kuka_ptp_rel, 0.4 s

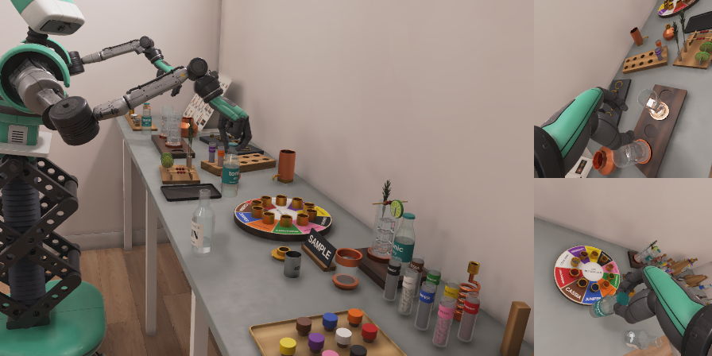R joints 55 68 -22 88 51 -85 33, 556 -517 235, 1 0 -100, 87 -50 1, 16, tips 15 30 124, 23 59 125, 6 63 125, -10 43 56, -22 42 51. L joints 67 75 -41 97 96 -74 -17, 520 359 239, 0 -1 -100, -82 57 0, 40, tips 15 -19 124, 24 -75 125, 6 -75 125, -10 -40 66, -21 -39 60. Torso joints 237. Base. Camera 167 -1786 568, 35 89 -30, 94 -34 7

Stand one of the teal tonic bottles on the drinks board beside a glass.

R: PTP_REL {A1 -0.04, A2 0.05, A3 0.03, A4 0.04, A5 0.04, A6 0.01, A7 0.01}
R: GRIP(0.7)
L: PTP_REL {A1 -0.01, A2 0.04, A3 0.01, A4 0.05, A5 0.01, A6 0.01, A7 0.02}
L: GRIP(40.0)
SET_base({forward -5.3, left 105.4, turn_left 0.08})
